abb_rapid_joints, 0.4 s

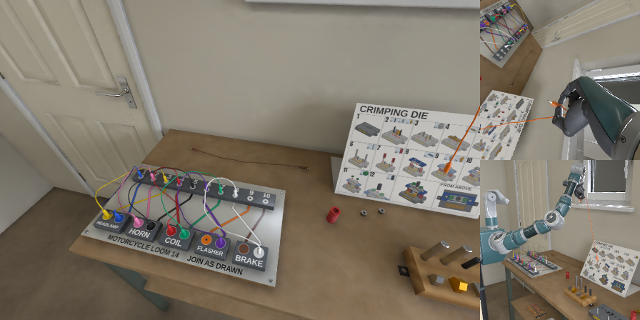R joints 118 40 -48 51 92 -108 -63, 570 -294 1442, 50 -9 -86, 21 98 2, 0, tips 19 35 106, 19 55 108, 6 45 63, -10 43 56, -22 42 51. Torso joints 705. Base. Camera 133 14 1431, 70 18 -69, 24 -97 0
MoveAbsJ [118.3,39.8,-47.5,51.4,92.4,-107.7,-63.4], vmax, fine, tool0;
g_MoveTo 0.3;
Set_thumb [18.7,35.1,106.0];
Set_index [19.0,55.4,108.1];
Set_middle [6.3,45.3,62.9];
Set_ring [-10.0,43.4,55.7];
Set_little [-21.5,41.6,50.9];
Set_torso [704.6];
Set_base [0.0,0.0,0.0];

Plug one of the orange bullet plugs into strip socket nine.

MoveAbsJ [118.3,39.9,-47.5,51.4,92.4,-107.7,-63.4], vmax, fine, tool0;
g_MoveTo 0.0;
Set_thumb [18.9,39.9,103.3];
Set_index [19.6,51.1,106.0];
Set_middle [6.3,45.3,63.0];
Set_ring [-10.1,43.7,55.5];
Set_little [-21.1,41.6,50.9];
Set_base [0.5,0.6,0.1];
